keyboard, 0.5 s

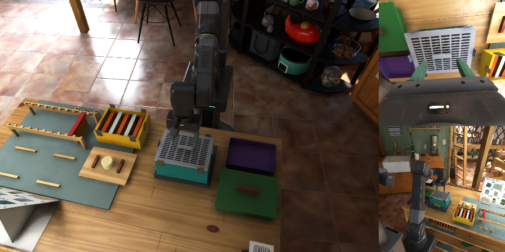R -29 815 612, 0 100 0, -98 0 22, 74. Base. Camera 1893, -1 77 64, 100 1 0

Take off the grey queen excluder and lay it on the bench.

> d1 f46 w2
